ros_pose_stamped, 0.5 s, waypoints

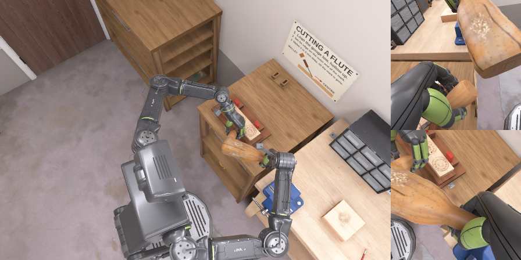R 492 -5 1053, -41 -5 -91, 72 60 -36, 0, tips 15 46 120, 21 51 124, 3 44 121, -12 46 118, -27 55 108. L 452 201 981, -29 -29 -91, -67 74 -2, 32, tips 13 -23 124, 21 -71 126, 4 -69 125, -13 -66 122, -27 -66 109. Base. Camera 95 -264 2278, 14 39 -91, 93 -38 -2
right_pose: {position: {x: 0.4917, y: -0.0053, z: 1.0530}, orientation: {x: -0.433, y: -0.876, z: 0.118, w: 0.179}}
right_gripper: {position: 0.0000}
right_thumb: {thumb_x: 0.0147, thumb_y: 0.0458, thumb_z: 0.1202}
right_index: {index_x: 0.0209, index_y: 0.0509, index_z: 0.1243}
right_middle: {middle_x: 0.0034, middle_y: 0.0444, middle_z: 0.1210}
right_ring: {ring_x: -0.0119, ring_y: 0.0463, ring_z: 0.1182}
right_little: {little_x: -0.0274, little_y: 0.0551, little_z: 0.1082}
left_pose: {position: {x: 0.4522, y: 0.2007, z: 0.9806}, orientation: {x: 0.351, y: -0.913, z: 0.086, w: 0.190}}
left_gripper: {position: 0.0321}
left_thumb: {thumb_x: 0.0132, thumb_y: -0.0229, thumb_z: 0.1240}
left_index: {index_x: 0.0212, index_y: -0.0705, index_z: 0.1255}
left_middle: {middle_x: 0.0041, middle_y: -0.0695, middle_z: 0.1252}
left_ring: {ring_x: -0.0129, ring_y: -0.0657, ring_z: 0.1217}
left_little: {little_x: -0.0273, little_y: -0.0661, little_z: 0.1089}
base: {forward: 0.0000, left: 0.0000, turn_left: 0.000}

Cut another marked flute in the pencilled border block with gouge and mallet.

right_pose: {position: {x: 0.4569, y: -0.0359, z: 1.0826}, orientation: {x: -0.355, y: -0.900, z: 0.122, w: 0.220}}
right_thumb: {thumb_x: 0.0215, thumb_y: 0.0760, thumb_z: 0.1029}
right_index: {index_x: 0.0179, index_y: 0.0159, index_z: 0.1013}
right_middle: {middle_x: 0.0054, middle_y: 0.0388, middle_z: 0.1172}
right_little: {little_x: -0.0270, little_y: 0.0551, little_z: 0.1082}
left_pose: {position: {x: 0.4509, y: 0.2009, z: 0.9805}, orientation: {x: 0.351, y: -0.913, z: 0.086, w: 0.190}}
left_gripper: {position: 0.0170}
left_thumb: {thumb_x: 0.0182, thumb_y: -0.0589, thumb_z: 0.1100}
left_index: {index_x: 0.0204, index_y: -0.0496, index_z: 0.1194}
left_middle: {middle_x: 0.0039, middle_y: -0.0588, middle_z: 0.1210}
left_ring: {ring_x: -0.0117, ring_y: -0.0592, ring_z: 0.1198}
left_little: {little_x: -0.0272, little_y: -0.0661, little_z: 0.1089}
base: {forward: 0.0000, left: 0.0001, turn_left: 0.000}
